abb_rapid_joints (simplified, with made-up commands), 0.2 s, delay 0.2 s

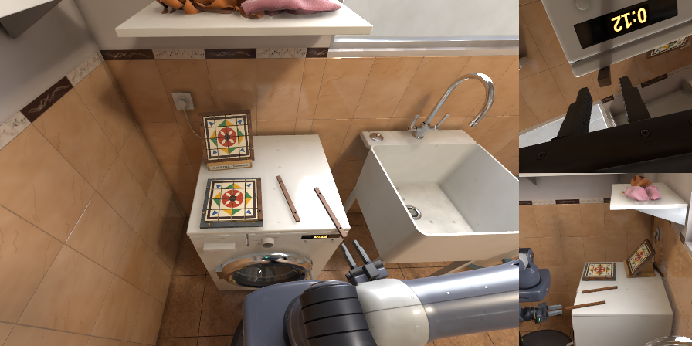R joints 91 82 114 80 87 -16, 277 -195 6, 99 17 -1, -17 99 0, 36. Torso joints 538. Base. Camera 17 143 712, 66 -7 -75, -11 -99 0
MoveAbsJ [90.7,82.3,114.3,80.0,86.6,-16.4], v10, fine, tool0;
g_MoveTo 35.9;
Set_torso [537.8];
Set_base [0.0,0.0,0.0];

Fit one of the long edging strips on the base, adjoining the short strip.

MoveAbsJ [82.8,82.6,114.5,87.6,88.9,-17.1], v200, fine, tool0;
g_MoveTo 27.9;
Set_base [0.0,-0.1,0.0];
